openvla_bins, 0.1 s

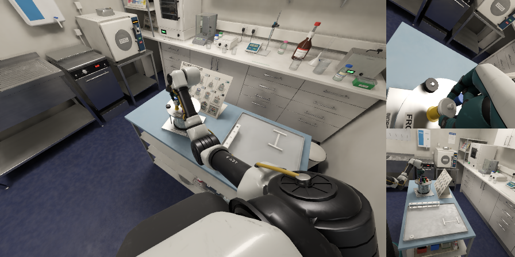R -98 -154 741, -3 62 78, -66 -60 45, 14, tips 14 27 124, 15 67 125, 7 45 63, -10 43 56, -22 41 51. Base. Head -25 50. Camera 688, 0 -64 -77

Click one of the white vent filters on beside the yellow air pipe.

128 129 129 127 128 128 0 128 128 128 128 128 128 128 128 128 128 128 128 128 128 128 128 128 128 128 128
